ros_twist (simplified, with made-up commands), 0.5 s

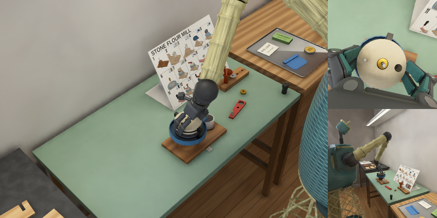R 632 -13 137, 35 -10 -93, -27 -96 0, 109. Base. Camera 116 1023 1299, 38 -62 -69, -87 -49 -3

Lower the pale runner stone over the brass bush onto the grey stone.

twist: {linear: {x: 0.002, y: 0.001, z: -0.026}, angular: {x: 0.00, y: 0.00, z: 0.00}}
gripper: {position: 0.096}
cmd_vel: {linear: {x: 0.000, y: 0.000}, angular: {z: 0.000}}
